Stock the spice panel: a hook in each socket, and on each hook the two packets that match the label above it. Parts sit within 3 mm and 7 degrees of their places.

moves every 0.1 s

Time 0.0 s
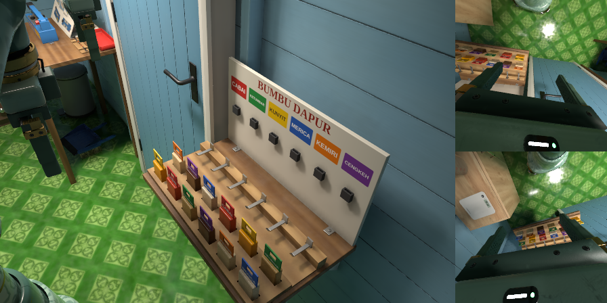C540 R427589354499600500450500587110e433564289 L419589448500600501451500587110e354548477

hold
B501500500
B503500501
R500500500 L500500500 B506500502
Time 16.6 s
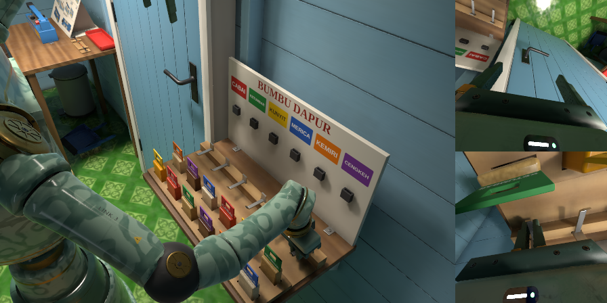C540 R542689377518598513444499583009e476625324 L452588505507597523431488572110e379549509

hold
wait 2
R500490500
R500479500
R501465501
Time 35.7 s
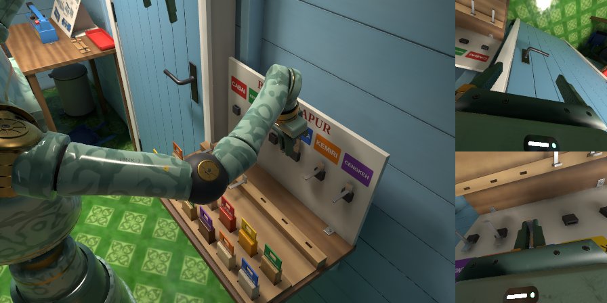C540 R537650428517597514443498582009e487612363 L452588505507597523431488572110e379549509

R499502499
R500503500
R499504500
R499504500
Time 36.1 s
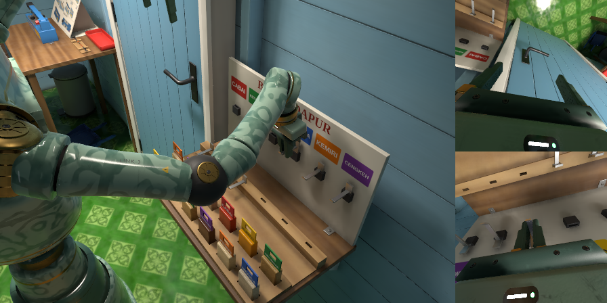C540 R537652428517597514443498582009e487613362 L452588505507597523431488572110e379549509

R500504499
R499505499
R499505500
R499505500
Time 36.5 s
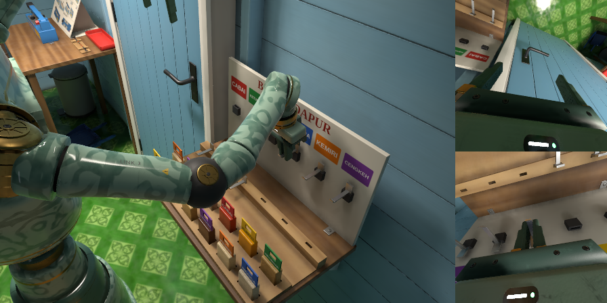C540 R537654428517597514443498582009e486614362 L452588505507597523431488572110e379549509

R499505499
R499505499
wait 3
R500499500500500500500
hold
hold
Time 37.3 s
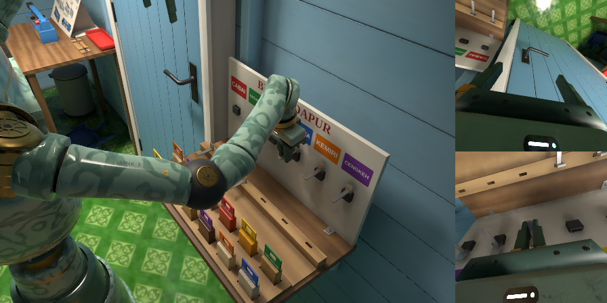C540 R537656428518597515443498582009e486615362 L452588505507597523431488572110e379549509

hold
R499500500500500500519
hold
hold
hold
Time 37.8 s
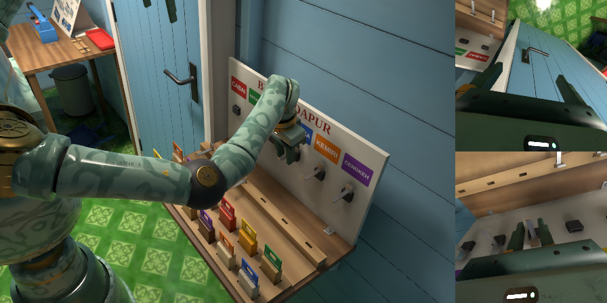C540 R537656428518597515443498582028e486615362 L452588505507597523431488572110e379549509

R497499498
R491499493
R482501488
R470503487
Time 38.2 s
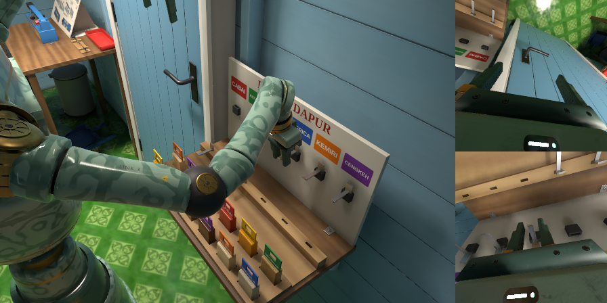C540 R533656425518597515443498582028e486617357 L452588505507597523431488572110e379549509

R461508491500501501500
R459516504
R460524516
R462528521
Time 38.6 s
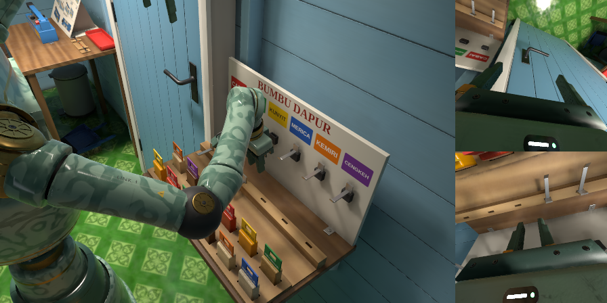C540 R518661425518597514444498583028e484622351 L452588505507597523431488572110e379549509

R466530518
R475531511500501500500
R484530505
R492522501
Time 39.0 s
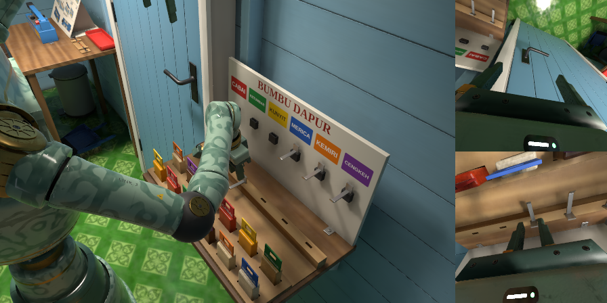C540 R505677432517598513445498583028e480629355 L452588505507597523431488572110e379549509

R497512499
R499504499
hold
hold
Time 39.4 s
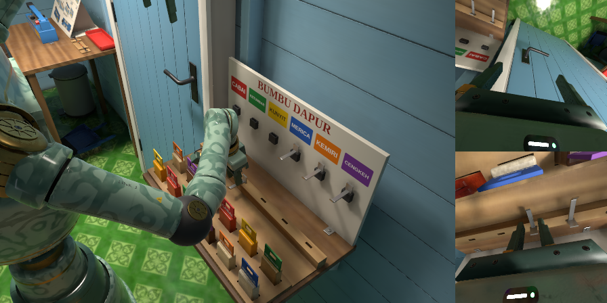C540 R504680432517598514445498583028e479631354 L452588505507597523431488572110e379549509

R499508500499500501500
R499515500
R500516499
R500514499500499500500
